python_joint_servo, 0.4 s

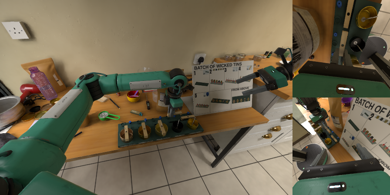R joints -61 135 54 72 164 -69 98, 697 -265 233, 3 77 -64, 100 -4 0, 100. L joints 87 22 -84 95 -93 95 12, 580 31 77, 0 0 -100, -87 -49 0, 15. Torso joints 464. Base. Head 18 38. Camera 138 25 517, 75 24 -62, 31 -95 0
right.servo_j([-1.061, 2.349, 0.935, 1.256, 2.859, -1.211, 1.715])
right.gripper.move(0.100)
left.servo_j([1.515, 0.377, -1.461, 1.656, -1.618, 1.660, 0.210])
left.gripper.move(0.015)
torso.move(0.464)
base.move(0.000, 0.000, 0.000)
head.move(0.313, 0.662)

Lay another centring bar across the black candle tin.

left.servo_j([1.564, 0.366, -1.425, 1.660, -1.566, 1.711, 0.101])
left.gripper.move(0.000)
head.move(0.311, 0.663)
